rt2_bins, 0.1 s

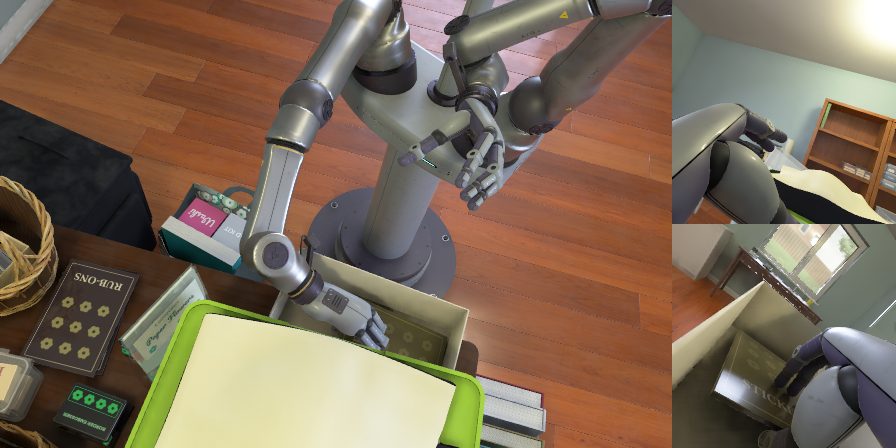R 572 239 43, -3 36 -93, -26 90 35, 48, tips 16 17 137, 25 82 138, 5 82 138, -15 82 134. L 443 205 408, 97 -9 -24, -21 -83 -52, 106, tips 17 12 136, 28 -115 137, 6 -116 138, -18 -116 134. Camera 927 358 1033, -44 -27 -86, -66 75 10

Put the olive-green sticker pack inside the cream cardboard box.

0 128 128 128 128 128 128 100 128 127 128 128 128 128 128 128 128 128 128 128 128 128 128 128 128 128 0 128 128 128 128 128 128 128 128 128 128 128 128
